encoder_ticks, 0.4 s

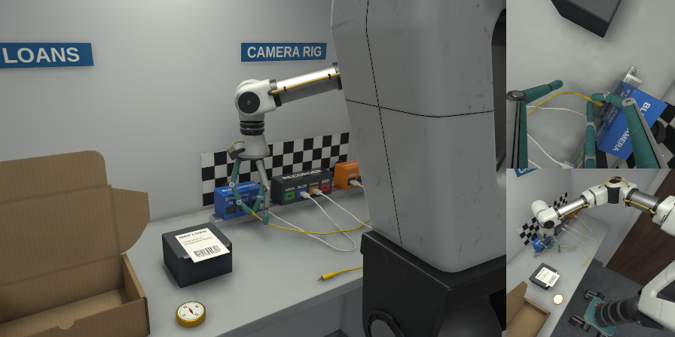R joints 79 27 -101 86 82 -74 61, 615 -103 61, -3 0 -100, 100 0 -3, 45, tips 0 -69 199, 8 2 201, -8 3 200. Torso joints 467. Base. Camera -178 280 481, 85 -41 -33, -43 -90 1
2945,2358,903,3026,2979,1201,2736,45,0,-69,199,8,2,201,-8,3,200,467,0,0,2048

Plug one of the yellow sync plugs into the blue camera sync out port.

2944,2348,906,3003,2984,1199,2722,47,0,-69,199,-10,0,194,10,2,193,467,0,0,2048
